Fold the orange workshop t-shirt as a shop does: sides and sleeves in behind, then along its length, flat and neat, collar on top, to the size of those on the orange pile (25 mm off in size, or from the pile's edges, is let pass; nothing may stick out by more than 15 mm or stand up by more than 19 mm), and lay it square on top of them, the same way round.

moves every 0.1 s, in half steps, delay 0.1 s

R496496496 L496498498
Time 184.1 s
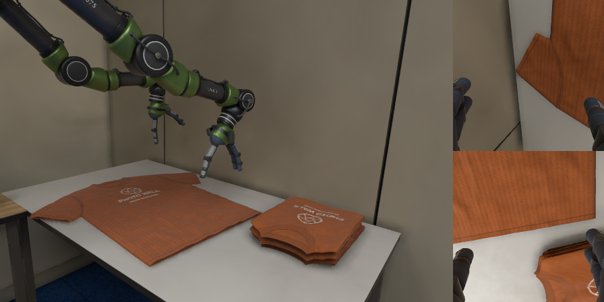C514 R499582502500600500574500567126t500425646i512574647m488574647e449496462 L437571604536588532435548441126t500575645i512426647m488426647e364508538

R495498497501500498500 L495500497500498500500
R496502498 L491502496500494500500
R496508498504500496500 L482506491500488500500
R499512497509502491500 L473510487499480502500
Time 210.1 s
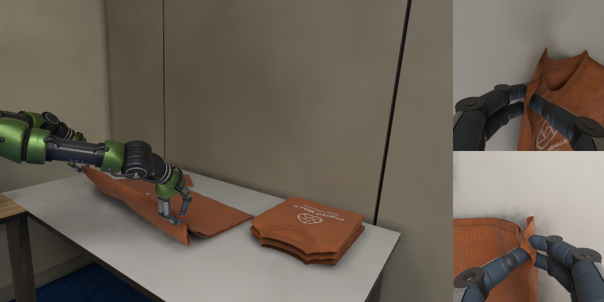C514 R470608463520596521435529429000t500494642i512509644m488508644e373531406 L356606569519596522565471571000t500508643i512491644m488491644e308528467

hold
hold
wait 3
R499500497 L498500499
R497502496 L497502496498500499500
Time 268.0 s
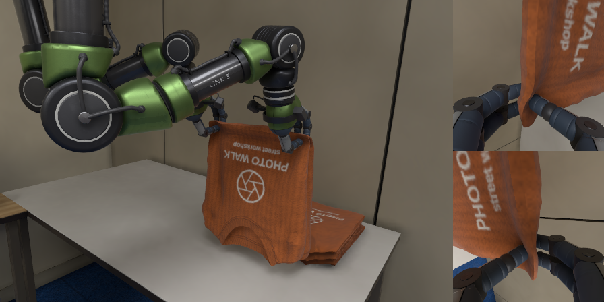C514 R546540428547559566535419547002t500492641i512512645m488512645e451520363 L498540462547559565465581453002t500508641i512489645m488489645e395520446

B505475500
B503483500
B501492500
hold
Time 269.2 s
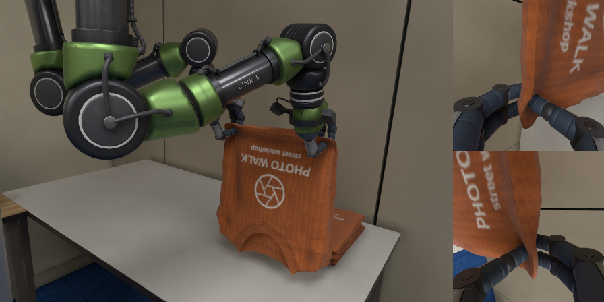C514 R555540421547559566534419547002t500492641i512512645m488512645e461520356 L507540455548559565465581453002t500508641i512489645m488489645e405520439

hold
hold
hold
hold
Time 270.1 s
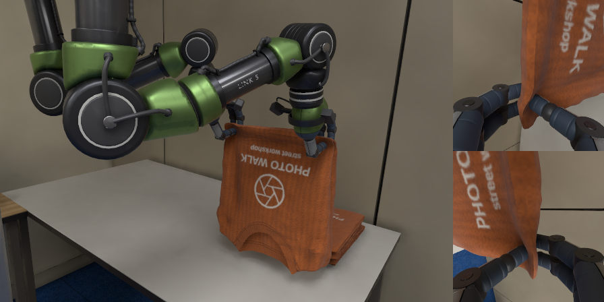C514 R555540421547559566534419547002t500492641i512512645m488512645e461520356 L507540456548559565465581453002t500508641i512489645m488489645e405520439

R498512499497500501500 L498512499497498501500
R498516499496500503500 L498516499
R499520497496500503500 L498520499496500503500
R498524499494500504500 L498526499495500502500
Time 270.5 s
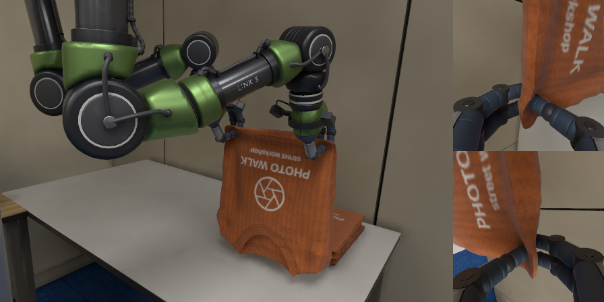C514 R555542421547560565535420548002t500492641i512512645m488512645e461520356 L507542456547560565465580451002t500508641i512489645m488489645e406520439

R498528499494500504500 L498528499494500504500
R500530500494500504500 L498530499494500504500
R500530500494500504500 L498530499494500504500
R499528502494498504500 L497530501494500504500
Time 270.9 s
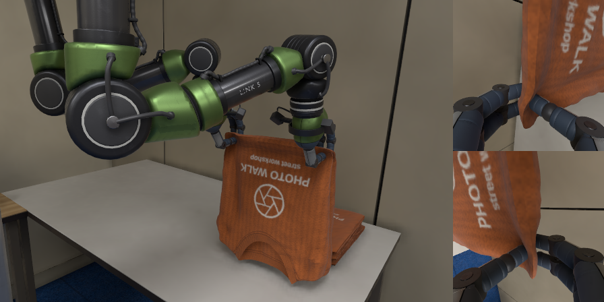C514 R555546421546563563537422551002t500492641i512512645m488512645e462520356 L508546455546563563464578449002t500508641i512489645m488489645e405520439

R497526501494498504500 L497526501496500504500
R497522501 L497522501496500504500
R497518501496500503500 L498516499496500503500
R497512501 L497512501
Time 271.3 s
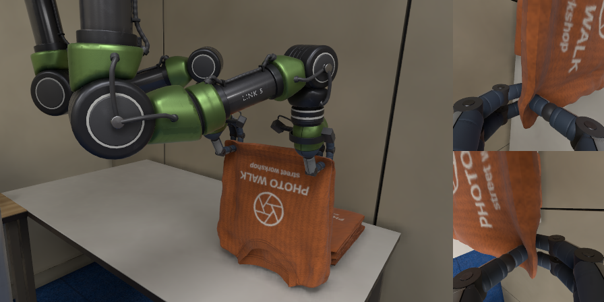C514 R555551421544566561538425553002t500492642i512512645m488512645e463520357 L508551455544566561462575447002t500508641i512489645m488489645e406519439

R498506499 L497508501
R498502499
hold
hold
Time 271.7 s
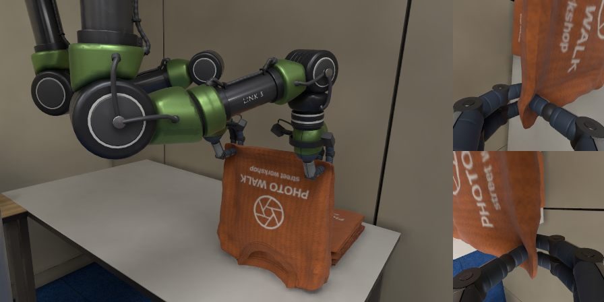C514 R556553421543567561539425554002t500492642i512512645m488512645e463520357 L508553456543567561461575446002t500508641i512489645m488489645e406519439

hold
hold
R496498500
R496496500
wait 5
B502500500
B510502500
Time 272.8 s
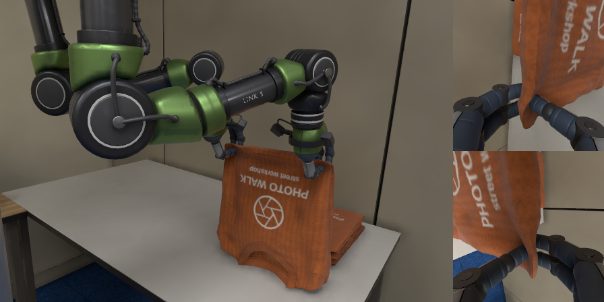C514 R555553421543567561539425554002t500492642i512512645m488512645e463520357 L508553456543567561461575446002t500508641i512489645m488489645e406519439

B521504500
B533506500
R505504509497500501500 L505504509497500501500 B542507500
B549509500
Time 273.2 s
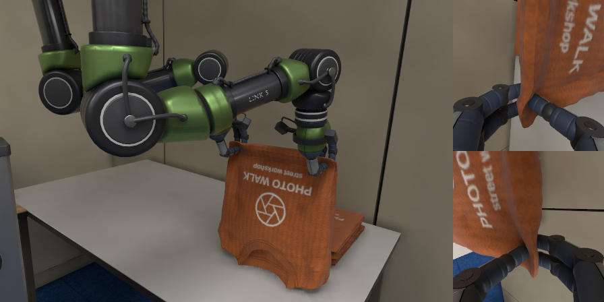C514 R559552426544566561539425554002t500492642i512512645m488512645e468520363 L512552461544566561461575446002t500508641i512489645m488489645e411519446

B553510500
B553510500
B550509501
B545508501
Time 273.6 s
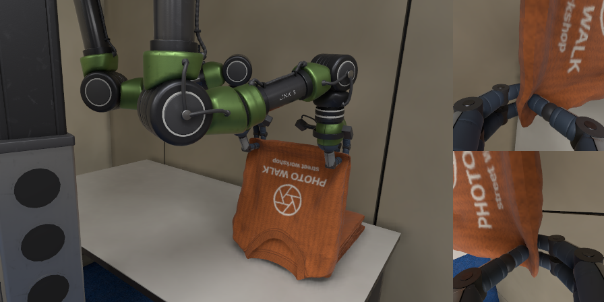C514 R574553446543567560539426555002t500492642i512511645m488512645e482520381 L527554480543567560461574445002t500508641i512489645m488489645e424519464

B537506500
B527504500
R496496496 B516503500
hold
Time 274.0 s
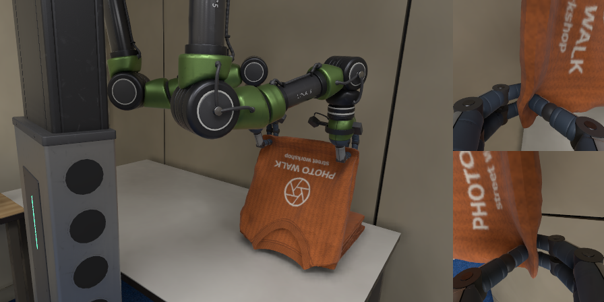C514 R584553459543567560539426555002t500492642i512511645m488512645e492520394 L537553494543567560461574445002t500508641i512489645m488489645e434520477

hold
hold
hold
hold
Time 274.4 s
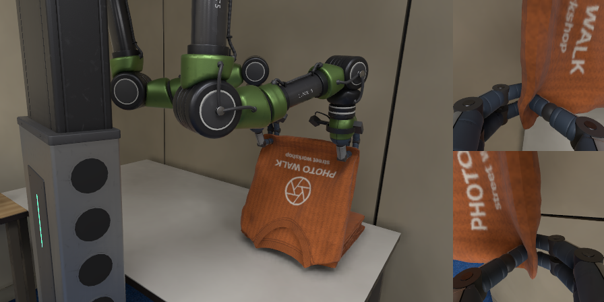C514 R584553459543567560539426554002t500492642i512511645m488512645e492520396 L537553494543567560461574446002t500508641i512489645m488489645e435520478

hold
hold
L497498501
hold
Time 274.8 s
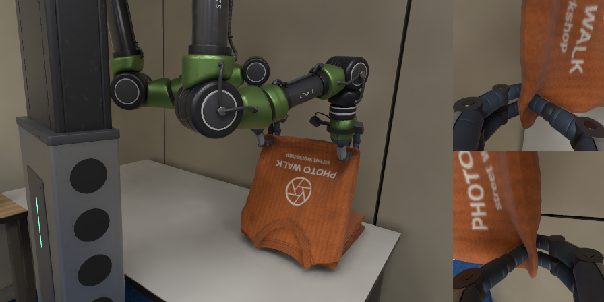C514 R585553460543567560539426555002t500492642i512511645m488512645e493520396 L537553495543567560461574445002t500508641i512489645m488489645e435519478

hold
hold
hold
hold
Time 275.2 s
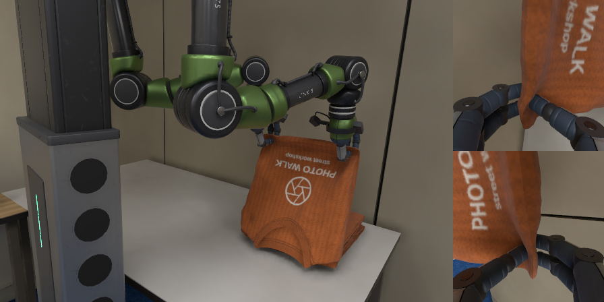C514 R585553460543567560539426554002t500492642i512511645m488512645e493520396 L537553494543567560461574446002t500508641i512489645m488489645e435519478

hold
hold
hold
hold
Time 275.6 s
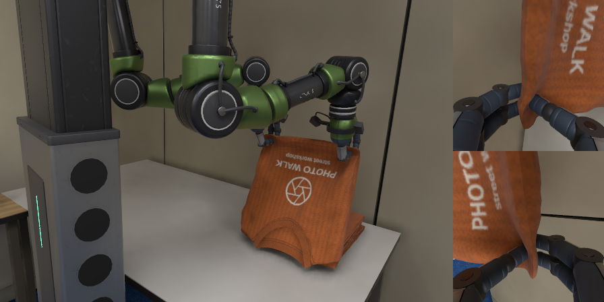C514 R585553460543567560539426554002t500492642i512511645m488512645e493520396 L537553495543567560461574445002t500508641i512489645m488489645e435519478

hold
hold
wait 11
R498500499
R499502502 L497500501
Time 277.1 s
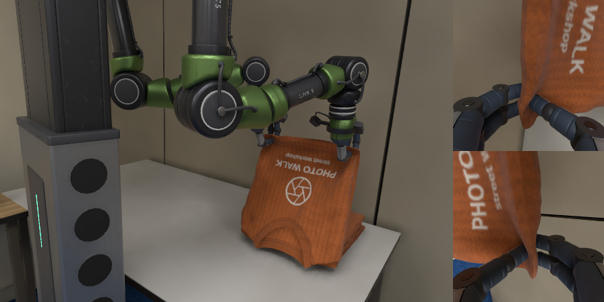C514 R585553460543567560539426554002t500492642i512511645m488512645e493520396 L537553494543567560461574445002t500508641i512489645m488489645e435519478

R501504503 L500504504
R502506505 L501506507
R505510509 L504510511
R505512512499500502500 L505512512499500502500
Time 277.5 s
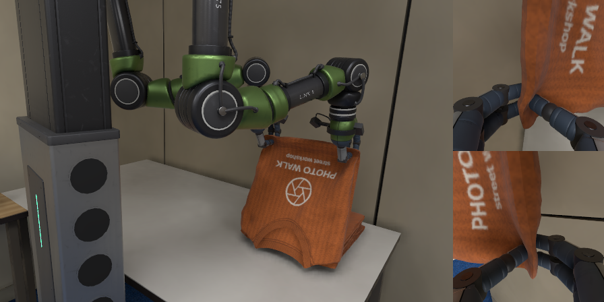C514 R585554461543567560539426554002t500492642i512511645m488512645e493520396 L538554495543567560461574445002t500508641i512489645m488489645e436519478

R508516515 L508516515
R510520516497500501500 L510520516497500501500
R511522519 L511522519
R513524520497500501500 L510526521
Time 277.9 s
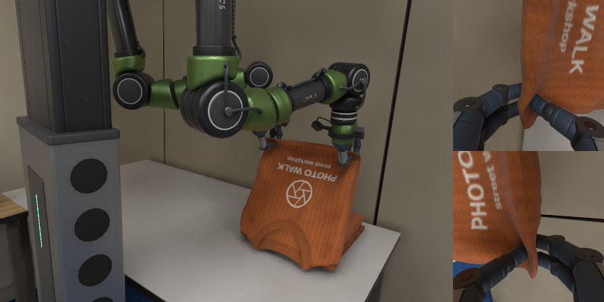C514 R587557463543568560540427555002t500492642i512511645m488512645e496520397 L539557498543568560460573445002t500508641i512489645m488489645e437519478

R512524521 L512524521
R512526521 L512526521497500501500
R514524522 L513524520
R514524521497500501500 L512526521
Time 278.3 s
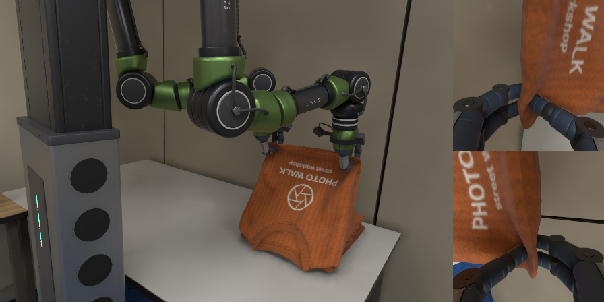C514 R590562467542569559540427556002t500492642i512511645m488512645e499520399 L542562501542569559460573444002t500508641i512489645m488489645e439519479

R513524520 L512526521499500502500
R512526521 L512526521
R512526521 L512526521497500501500
R512526521499498502500 L513526520497500501500
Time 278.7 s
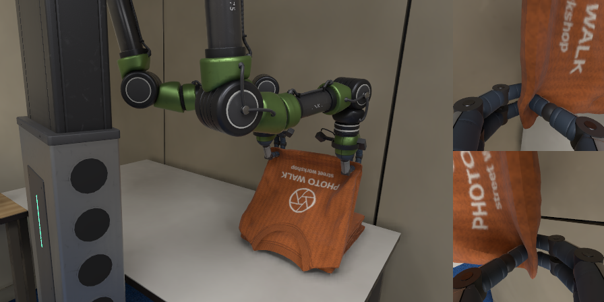C514 R592566471542569558541428556002t500492642i512511645m488512645e502520402 L544566505542569559459572444002t500508641i512489645m488489645e441518480

R514524521 L513524520
R514524522497498501500 L512524521
R512524521497500501500 L512526521
R514524522 L514526522497500501500
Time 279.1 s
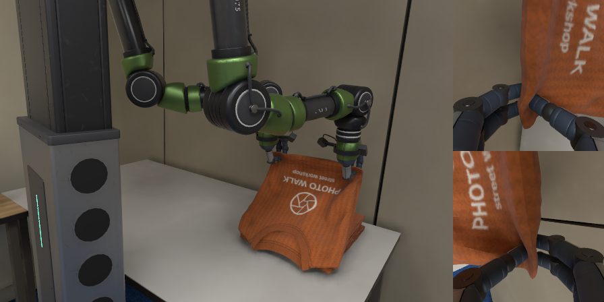C514 R595571474541570558541429557002t500492642i512511645m488512645e506520404 L547571508541570558459571443002t500508641i512489645m488489645e444518480

R512524521 L514524522
R514524521 L512524521
R514524521497500501500 L512526521
R513526520 L512526521
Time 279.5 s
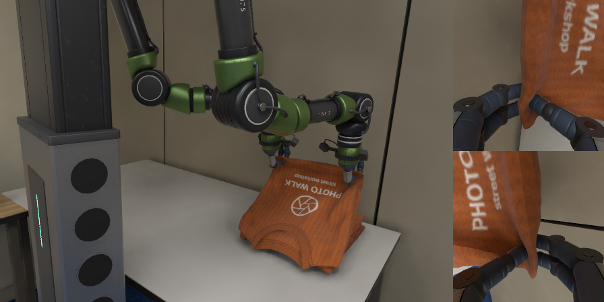C514 R597575478541571558541429558002t500492642i512511645m488512645e510519407 L550575512541571557459570442002t500508641i512489645m488489645e448517482

R512524521 L512526521
R512526521 L512526521499500502500
R514524522 L514524522
R514524522 L514524522497500501500
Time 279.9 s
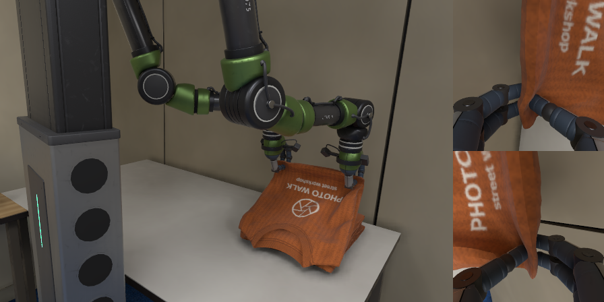C514 R600580481541572557541430558002t500492642i512511645m488512645e514518410 L552580516541571557458570442002t500508641i512489645m488489645e451516483

R513524520499500502500 L512526521
R513524520 L512524521
R513526520497500501500 L512526521
R514524522 L512524521499500502500
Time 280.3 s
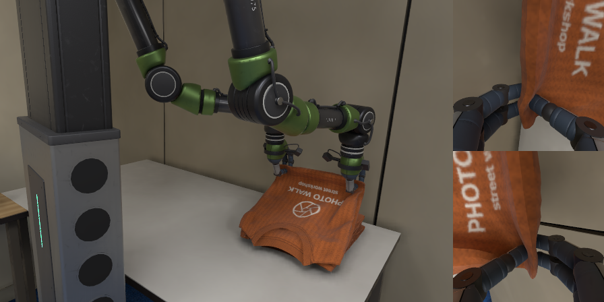C514 R603585485540572557542431558002t500492642i512511645m488512645e518517413 L555585519540572556458569441002t500508641i512489645m488489645e455514484

R512526521 L514524522
R514524522 L512526521
R513524520 L513524520498500499500
R513520520499500502500 L509522518
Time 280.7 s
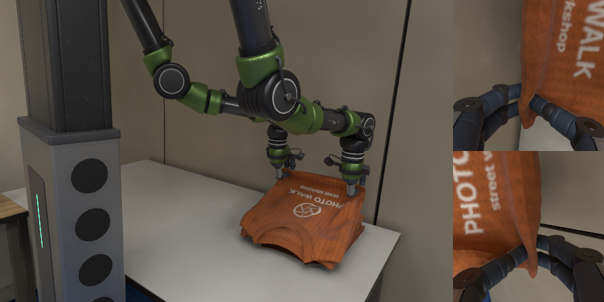C514 R605589489540572556542431559002t500492642i512511645m488512645e522515417 L557589523540573556458569441002t500508641i512489645m488489645e460512486

R510518516 L509518518
R508516515 L508518515
R505514512 L507514512
R505510509 L505510509
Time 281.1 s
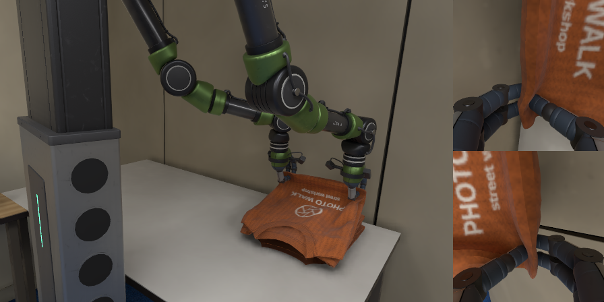C514 R607593492540573556543432559002t500492642i512511645m488512645e527512421 L559593526540573556458569441002t500508641i512489645m488489645e465510488

R502506505 L501506507
R502502505 L500504504
hold
hold
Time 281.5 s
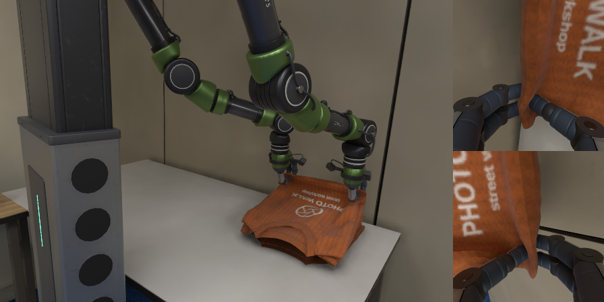C514 R608594493540573556543432559002t500492642i512511645m488512645e529511423 L560594527540573556458568441002t500508641i512489645m488489645e467508489

L497498501499500502500
hold
hold
hold
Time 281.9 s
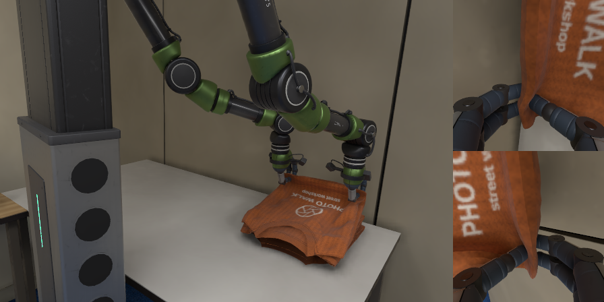C514 R608594493540573556543432559002t500492642i512511645m488512645e529511423 L560594527539573555457568440002t500508641i512489645m488489645e468508489

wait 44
Re502506501 Le498508499
hold
Re496522498 L496498498e492524498
R498496499e495528497 L498496499e490530497
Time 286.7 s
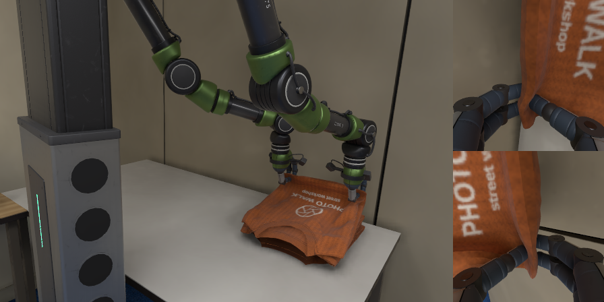C514 R608594493539573556543432559002t500492642i512511645m488512645e529512423 L560594527539573555457568440002t500508641i512489645m488489645e467509489

Re494536495 Le487540498
Re494538495 Le487542498
Re494542495 L497496501e489544499
Re494546495 Le489548499
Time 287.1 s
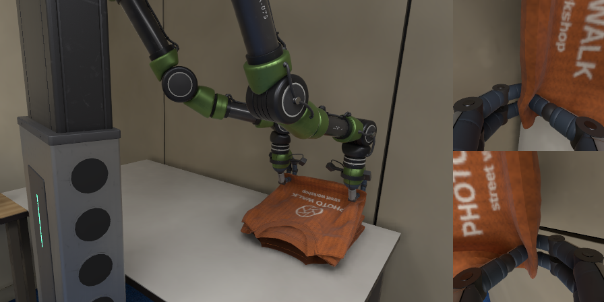C514 R608594493539573556543432559002t500492642i512511645m488512645e527518421 L560594527539573555457568440002t500508641i512489645m488489645e465515489

Re493550496 Le489552499
Re495552497 Le490554497
Re495554497 Le492556498
Re496554498 Le494556499
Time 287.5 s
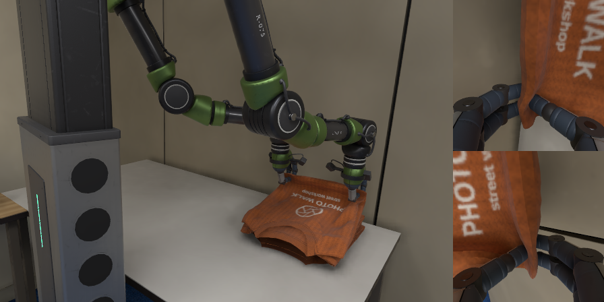C514 R608594493539573556543432559002t500492642i512511645m488512645e526526420 L560594527539574555457568440002t500508641i512489645m488489645e463524488

Re498554499 Le496556500
Re500554500 Le496556500
Re500554500 Le498556499
Re502554501 Le500556500
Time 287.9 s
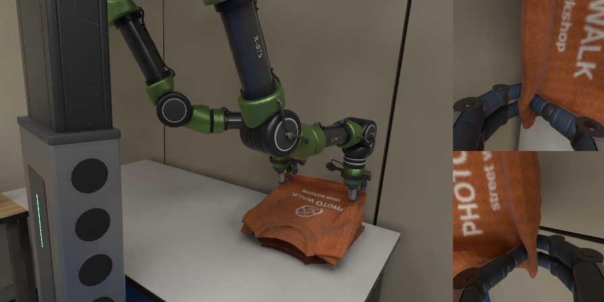C514 R608594493540573556543432559002t500492642i512511645m488512645e525535420 L560594527539573555457568440002t500508641i512489645m488489645e461533488

Re503554504 Le502554501
Re503552504 Le502554501
Re504552504 Le504552502
Re506550505 Le506552501
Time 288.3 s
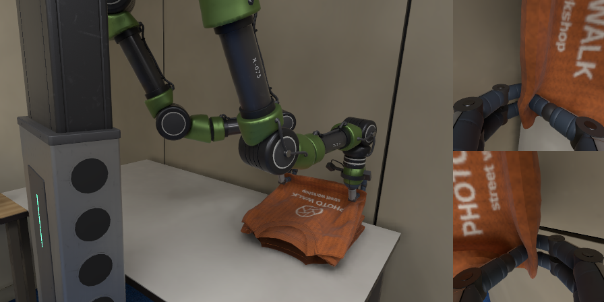C514 R608594493540573556543432559002t500492642i512511645m488512645e525545420 L560594527539573555457568440002t500508641i512489645m488489645e461543488

Re506550505 Le506550501
Re508550506 Le508550502
Re508546506 Le508548502
Re508540506 L498500499e508542502
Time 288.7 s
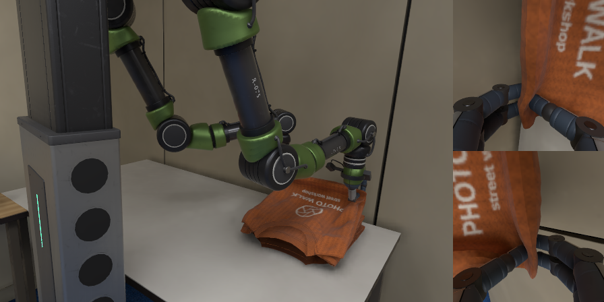C514 R608594493540573556543432559002t500492642i512511645m488512645e525553420 L560594527539573555457568440002t500508641i512489645m488489645e462551488

R498498499e508534506 Le508534502
Re506526505 Le508528502
Re506522505 Le505522503
hold
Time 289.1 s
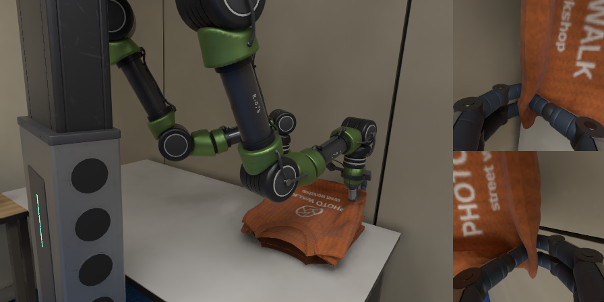C514 R608594493540573556543432559002t500492642i512511645m488512645e526560421 L560594527539573555457568440002t500508641i512489645m488489645e463558488

R497500501e504510504 Le504512502
hold
L497500501
hold
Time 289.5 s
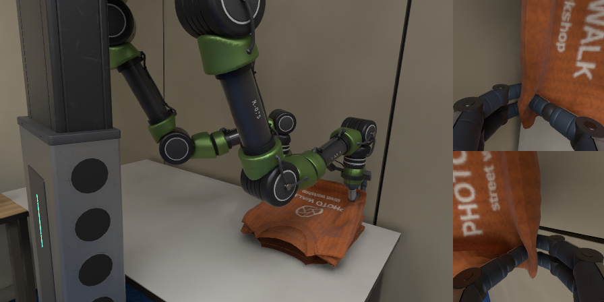C514 R608594493540573556543432559002t500492642i512511645m488512645e527562421 L560594527539573555457568440002t500508641i512489645m488489645e463560488

hold
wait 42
R498498499498498499500 L497500501
R500500500 L499500502
R501502503 L500504504498500499500
